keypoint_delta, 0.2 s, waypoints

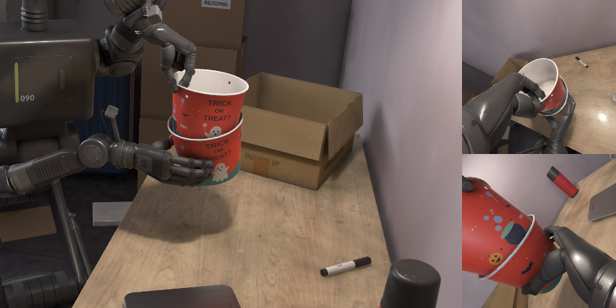R -34 544 1295, 85 -4 52, 52 10 -85, 96, tips 17 -20 119, 22 117 117, 5 115 119, -12 112 118, -28 110 98. L -78 382 1252, 7 100 -1, -86 6 -50, 0, tips 15 -40 124, 26 -51 125, 6 -49 125, -10 -43 56, -22 -41 51. Camera 1556, 3 39 92, 100 -9 0

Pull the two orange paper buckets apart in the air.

R498510500500499500500501500t497530506i499481506m500490503r501494502l500500501 L501500502498500496498500496t500471486i494513493m499513492r500500500l500500500
